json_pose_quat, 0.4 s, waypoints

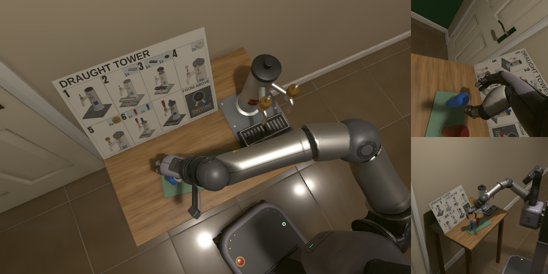R 496 214 953, 0 0 -100, 87 49 0, 43, tips 12 11 104, 20 67 105, 5 67 105, -9 34 55. Base. Camera 371 255 1668, 21 -24 -95, -60 -80 7
{"arm": {"position": [0.496, 0.214, 0.953], "rotation": [0.002, -0.505, -0.863, 0.000], "gripper": 0.043, "thumb": [0.012, 0.011, 0.104], "index": [0.020, 0.067, 0.105], "middle": [0.005, 0.067, 0.105], "ring": [-0.009, 0.034, 0.055]}, "base": [0.000, 0.000, 0.000]}

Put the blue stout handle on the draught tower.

{"arm": {"position": [0.495, 0.214, 0.915], "gripper": 0.044, "index": [0.021, 0.067, 0.105]}}
